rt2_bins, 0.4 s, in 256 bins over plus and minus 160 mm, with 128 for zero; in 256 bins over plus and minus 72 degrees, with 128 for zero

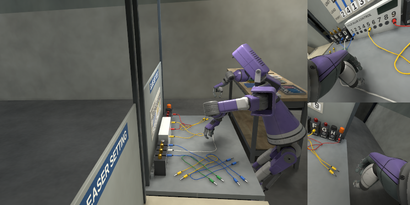R 458 -348 226, 0 0 -100, 98 -18 0, 26, tips 15 26 124, 24 67 125, 6 67 125, -10 40 66. L 394 154 54, 5 -4 -100, -53 -85 1, 26, tips 15 -26 124, 24 -67 125, 6 -67 125, -10 -40 66. Base. Camera -40 1779 899, 46 -83 -32, -88 -47 -5

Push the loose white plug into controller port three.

0 128 128 128 128 128 128 186 128 128 128 128 128 128 128 128 128 128 128 128 128 128 128 128 128 128 186 128 128 128 128 128 128 128 128 128 128 128 128 141 86 119
